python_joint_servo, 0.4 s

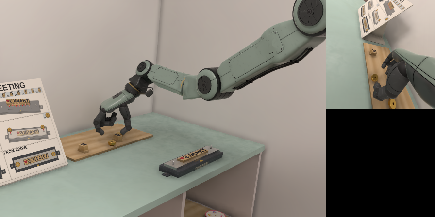R joints 10 47 44 34 -77 -68, 790 -10 56, -1 0 -100, 59 81 0, 37, tips 20 18 137, 20 95 139, 7 52 90, -13 49 79. Torso joints 647. Base. Camera -331 1103 585, 60 -75 -26, -76 -64 8
arm.servo_j([0.182, 0.827, 0.771, 0.591, -1.337, -1.186])
arm.gripper.move(0.037)
arm.move_thumb(0.020, 0.018, 0.137)
arm.move_index(0.020, 0.095, 0.139)
arm.move_middle(0.007, 0.052, 0.090)
arm.move_ring(-0.013, 0.049, 0.079)
torso.move(0.647)
base.move(0.000, 0.000, 0.000)

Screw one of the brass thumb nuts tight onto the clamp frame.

arm.servo_j([0.184, 0.842, 0.688, 0.611, -1.282, -1.234])
arm.move_index(0.020, 0.094, 0.138)
